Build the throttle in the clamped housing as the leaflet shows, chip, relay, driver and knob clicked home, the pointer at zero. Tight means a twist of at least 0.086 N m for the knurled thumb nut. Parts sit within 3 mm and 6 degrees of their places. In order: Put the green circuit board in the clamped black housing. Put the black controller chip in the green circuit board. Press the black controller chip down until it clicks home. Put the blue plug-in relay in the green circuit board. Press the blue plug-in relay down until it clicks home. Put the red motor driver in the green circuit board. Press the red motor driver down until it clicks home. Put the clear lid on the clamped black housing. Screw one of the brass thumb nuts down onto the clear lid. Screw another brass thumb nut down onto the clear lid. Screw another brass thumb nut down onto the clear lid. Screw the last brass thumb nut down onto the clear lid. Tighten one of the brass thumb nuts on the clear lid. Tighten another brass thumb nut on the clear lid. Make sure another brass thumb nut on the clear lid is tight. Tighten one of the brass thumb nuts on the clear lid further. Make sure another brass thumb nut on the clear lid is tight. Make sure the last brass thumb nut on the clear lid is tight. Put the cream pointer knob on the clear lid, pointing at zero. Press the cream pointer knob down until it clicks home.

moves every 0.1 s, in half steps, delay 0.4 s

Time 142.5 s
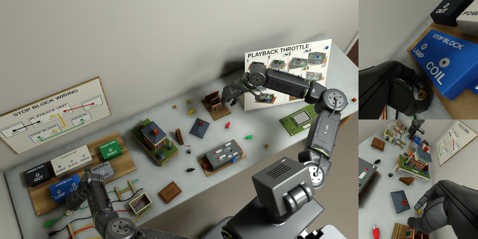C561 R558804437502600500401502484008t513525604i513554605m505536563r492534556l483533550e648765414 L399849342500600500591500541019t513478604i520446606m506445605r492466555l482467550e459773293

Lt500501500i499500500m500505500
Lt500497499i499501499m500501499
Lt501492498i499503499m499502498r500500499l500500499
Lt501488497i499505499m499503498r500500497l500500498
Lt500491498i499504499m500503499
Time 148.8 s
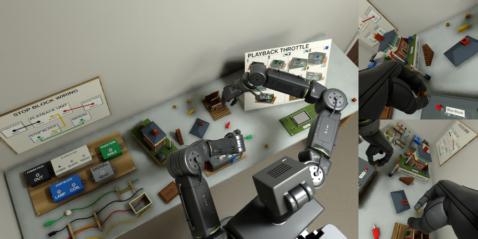C561 R558805437502600500401502484008t513525604i513554605m505536563r492534556l483533550e648765414 L536829392500600500594500465008t512473604i520453605m505452605r491464547l482465543e509744344

L501504496
L501508496
L499510496
L499510497
L499510497
hold
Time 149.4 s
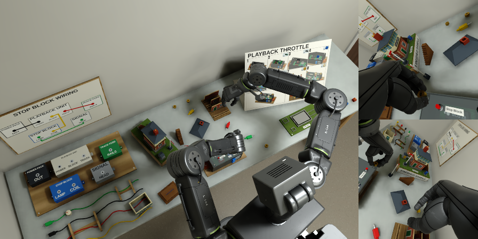C561 R558804437502600500401502484008t513525604i513554605m505536563r492534556l483533550e648765414 L537830392500600499594500465008t512473604i520453605m505452605r491464547l482465543e509745345

hold
L501498498
hold
hold
Lt500489497i499505498
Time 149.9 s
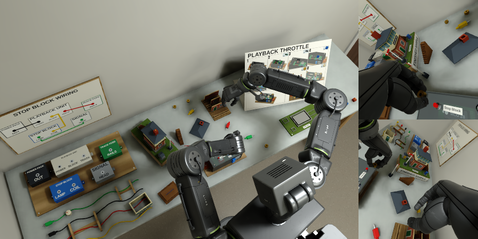C561 R558804437502600500401502484008t513525604i513554605m505536563r492534556l483533550e648765414 L537832392500600499594500465008t512474604i520454605m505452605r491464547l482465543e509746345

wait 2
L501500498500534500500e466518493
L503500499501568498500e425538480
L503500499503604499500e401538463
L501500498503624499500
L503500497503638499500e400518438
L503500497500644500500e395530428
L504500495500646500500
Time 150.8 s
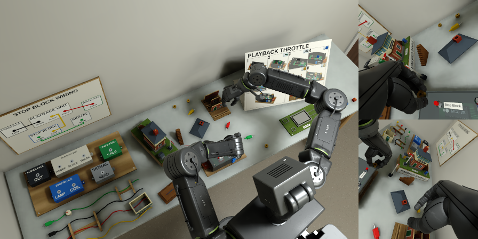C561 R559804437502600500401502484008t513525604i513554605m505536563r492534556l483533550e648765414 L537832392500600499587500450008t511473604i520454605m505452605r491464547l482465543e504748344

L502500494503642499500
L502500494503624499500
L502500494503604497500e501462484
L501498498503588497500t502490497m499507497e496494492
L500498500503584497500e465568486
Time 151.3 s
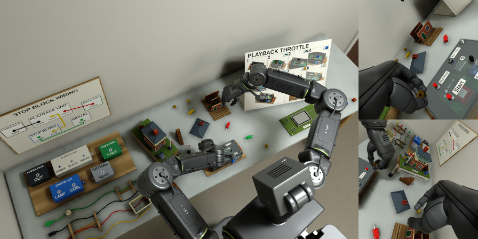C561 R558804437502600500401502484008t513525604i513554605m505536563r492534556l483533550e648765414 L537832392500600498508498400008t511474604i520454605m505452605r491464547l482465543e483753331

L501498498503590497500e447638483
L499500496501602498500i500503499m500504498
L497500495499618497500
L500500494499630497500
L500498494497630495500t498490497i498506498e550560554
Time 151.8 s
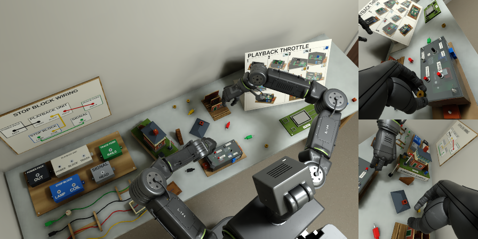C561 R559804437502600500401502484008t513525604i513554605m505536563r492534556l483533550e648766414 L537832392498600499436498423007t512474604i520454605m505453605r491464547l482465543e479752326

L500498494497618495500e562518562
L502498494497586495500
L501498496499550497500e533512528
Lt499493498i499505499e517528512
Lt500497499i500502499m500502499
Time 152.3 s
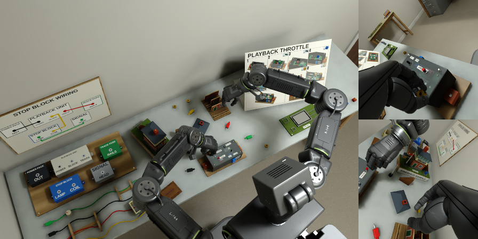C561 R559804437502600500401502484008t513525604i513554605m505536563r492534556l483533550e648766414 L537832392498600500400498495007t514473604i521453605m505453605r491464547l482465543e478776330

L500498500500498500500t500500499i500499500m500499500
L498498499500470500500t500501500i500498500m500498500
L496496499500438500500t500501500i500498500m500498500
L496496499500402500500t500502500i500498500m500497500e444480446
L497496497500378500500t500502500i500497500m500497500
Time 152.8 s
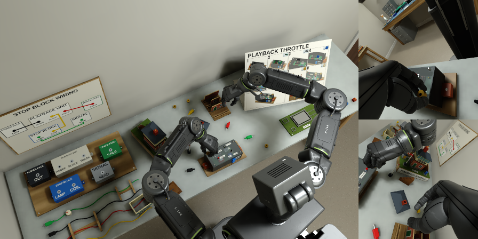C561 R558804437502600500401502484008t513525604i513554605m505536563r492534556l483533550e648765414 L537832391500600500406500534008t513474604i520454606m505453605r491464547l482465543e484779336

L499496497501374498500t500501500i499498499
L501496496503378497500t500499500e469416458
L503496497503386497500
L504496495501394496500e517390499
L504498493501400496500i500501500
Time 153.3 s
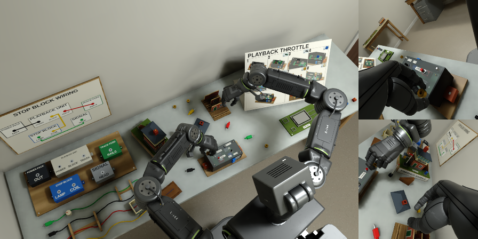C561 R558805437502600500401502484008t513525604i513554605m505536563r492534556l483533550e648765414 L536832392498600499401498486015t513476604i521449606m505448605r491464547l482465543e477777329

L504498493501398498500i500499500m500499500r500501501l500500501
L501498496503382499500i500498500m500498500
L500496500503368499500r501503503l501502503e532530544
L501494503504358499500r500502502e559514565
L503494503504354501500t500497500i500504500m501504500r500501507l501502506e594460579
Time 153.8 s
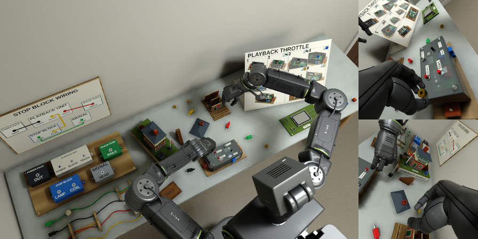C561 R559804437502600500401502484008t513525604i513554605m505536563r492534556l483533550e648765414 L537832392499600499443498418015t513475604i520448605m505448605r491464547l482465543e475758324

L502496501504354501500e620444584
L500496500503358503500t500497500i500504500m500504500e633432575
L496498499501372504500t499497500i500504500m500499500e630440559
L494500498501398504500t500502500i500504500e613450541
L497500497499436502500t500501500i500501500m500501500
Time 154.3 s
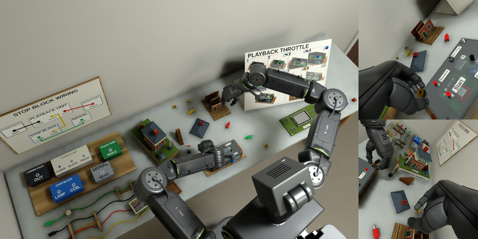C561 R558804437502600500401502484008t513525604i513554605m505536563r492534556l483533550e648765414 L537832391501600498522498402016t513475604i520446605m505446605r492467550l482467546e483759333

L497498497t501495499m500504499
Lt501490497i499502498m500506498r500500498l500500498
Lt501493499i499502499m500503499
Lt500492498i499502499r500500497l501500498
L499498497500502500500t500491497i499503499m500502499l501500498
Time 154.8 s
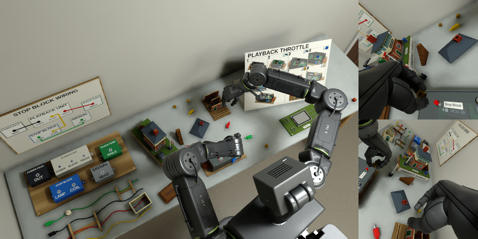C561 R559805437502600500401502484008t513525604i513554605m505536563r492534556l483533550e648765414 L537832392500600500592500460012t512475604i520452605m505448605r491467555l482468550e507747345

L499500497500526500500t501489497i499504499m500503499r500500498e478510495
L499500497500558500500t501489496m500504498r500500498l500500498e442526483
L499498497500594500500r500500498l500500498e410536466
L498498499502620501500r500500498e404518452
L501498498503636499500t500489497r500499498l500499498e400514438
